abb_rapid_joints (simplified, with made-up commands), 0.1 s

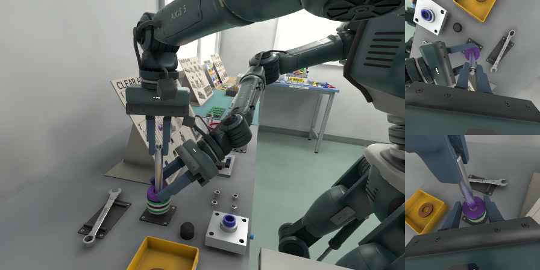R joints 71 -8 -111 68 13 -42 -92, 531 207 849, 68 49 -55, 59 -81 0, 47. L joints 98 36 -109 82 97 -78 -30, 532 208 942, 0 1 -100, 96 27 0, 15. Torso joints 412. Base. Camera 376 608 1143, 16 -92 -37, -98 -20 7
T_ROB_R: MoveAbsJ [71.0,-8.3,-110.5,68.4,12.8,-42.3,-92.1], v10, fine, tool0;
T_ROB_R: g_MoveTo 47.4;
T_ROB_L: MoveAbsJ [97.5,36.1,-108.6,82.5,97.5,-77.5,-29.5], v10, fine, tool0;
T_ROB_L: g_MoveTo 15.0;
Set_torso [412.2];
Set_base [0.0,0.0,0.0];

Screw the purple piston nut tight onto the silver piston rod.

T_ROB_R: MoveAbsJ [71.0,-8.7,-110.6,67.8,13.4,-42.0,-92.5], v30, fine, tool0;
T_ROB_R: g_MoveTo 37.4;
T_ROB_L: MoveAbsJ [98.4,35.9,-110.0,82.5,98.0,-76.2,0.0], v60, fine, tool0;
T_ROB_L: g_MoveTo 0.0;
